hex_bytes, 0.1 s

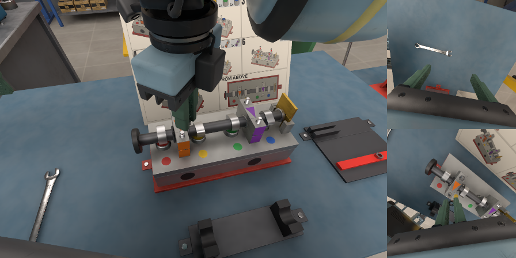R -12 212 193, 1 100 0, 48 0 88, 12. L -303 194 192, -1 100 -1, -22 1 98, 96. Base. Head 8 51. Camera 1232, 0 78 63, 100 0 0

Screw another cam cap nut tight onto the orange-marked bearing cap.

8147F982480B7F77DAFFF80080080080080080021A800800800800800
